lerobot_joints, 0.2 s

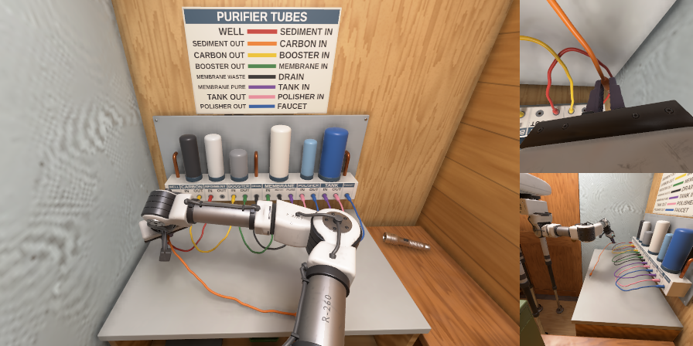R joints 28 95 -86 112 67 -71 56, 754 282 141, 49 30 -82, -53 85 0, 12. Torso joints 654. Base. Head 0 28. Camera 261 0 614, 88 0 -47, 0 -100 0
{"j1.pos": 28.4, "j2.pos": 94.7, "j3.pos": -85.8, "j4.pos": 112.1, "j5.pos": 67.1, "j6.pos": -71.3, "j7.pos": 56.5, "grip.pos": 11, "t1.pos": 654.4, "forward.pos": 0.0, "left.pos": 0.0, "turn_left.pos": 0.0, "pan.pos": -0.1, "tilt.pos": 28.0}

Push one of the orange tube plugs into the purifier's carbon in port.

{"j1.pos": 23.0, "j2.pos": 96.3, "j3.pos": -86.8, "j4.pos": 103.6, "j5.pos": 64.2, "j6.pos": -76.9, "j7.pos": 67.9, "grip.pos": 0, "t1.pos": 658.4, "forward.pos": 0.0, "left.pos": 0.0, "turn_left.pos": 0.0, "pan.pos": 0.1, "tilt.pos": 28.1}
